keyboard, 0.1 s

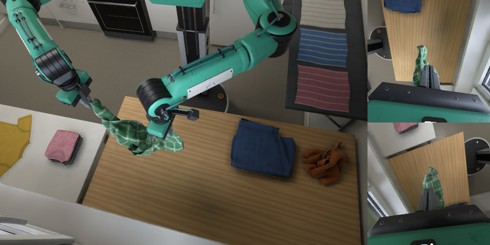R -403 682 419, 0 100 -1, 36 1 93, 2. L -113 679 297, 0 100 0, -37 0 -93, 2. Base. Camera 1984, -9 90 43, 100 9 0

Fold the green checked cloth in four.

R> x2 L> x2
